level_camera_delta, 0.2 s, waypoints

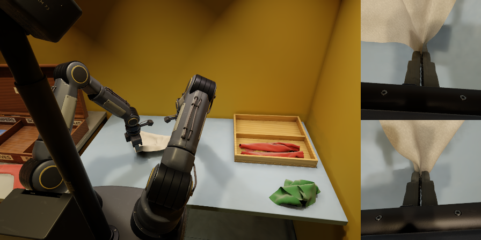R -41 778 1005, -10 97 20, -37 -23 90, 2. L -277 770 910, -8 98 19, 36 21 -91, 2. Base. Camera 1634, -4 56 83, 100 7 0

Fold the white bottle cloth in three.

R501448505499507497498 L493449530504510501498 B500501500
